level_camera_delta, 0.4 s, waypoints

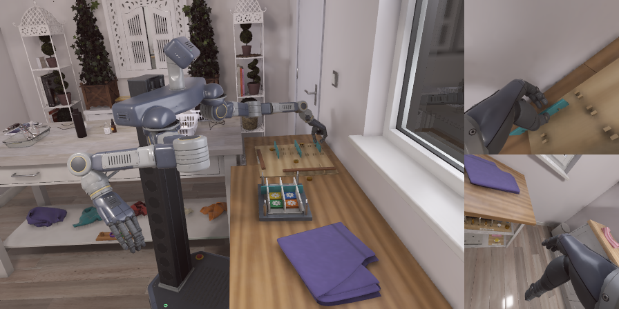R -328 552 727, 0 100 0, 79 0 -61, 96, tips 15 -12 123, 21 106 124, 4 106 125, -13 107 122, -28 104 102. L 477 691 1743, 0 100 0, -100 0 3, 16, tips 15 -31 124, 24 -63 126, 6 -62 125, -10 -40 66, -21 -39 60. Base. Camera 755, -2 40 92, 100 5 0

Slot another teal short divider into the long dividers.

R500500500500500500500 L499521500500499500501t500500500r500500500l501500499 B500500500
